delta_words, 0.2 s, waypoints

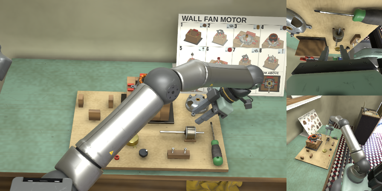R 228 1084 1157, -66 75 -1, 12 9 -99, 36. Base. Camera 1191, 3 65 76, 100 -4 0

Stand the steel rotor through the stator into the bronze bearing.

R right 12 down 16 near 9 tipnear 4 cw 5 tipleft 3 B500500500
